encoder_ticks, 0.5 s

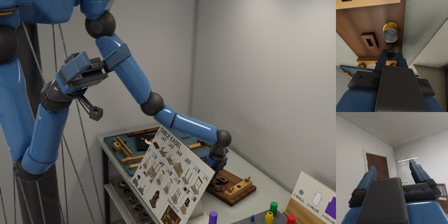R joints 8 10 144 0 -28 0, 528 -278 765, 80 -11 59, -14 -99 0, 94. L joints 24 27 46 -13 -82 -52, 480 447 66, -23 14 -96, -52 -86 0, 30. Torso joints 831. Base. Camera 983 -799 943, -47 79 -40, 85 52 3
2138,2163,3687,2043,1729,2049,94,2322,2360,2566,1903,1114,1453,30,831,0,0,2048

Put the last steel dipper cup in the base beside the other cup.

2138,2164,3687,2043,1729,2050,94,2324,2370,2533,1907,1141,1455,0,831,0,0,2048
